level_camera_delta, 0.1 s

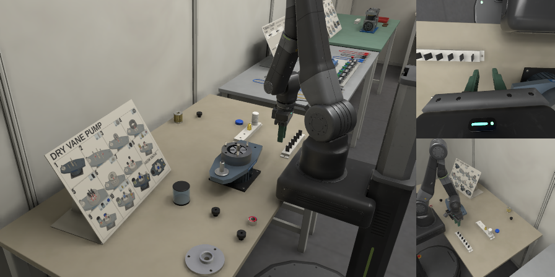R 296 706 1304, -1 100 -1, -39 -1 -92, 30. Base. Camera 799, 1 48 88, 100 -1 0

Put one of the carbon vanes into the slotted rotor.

R527516519501511499490 B500500500
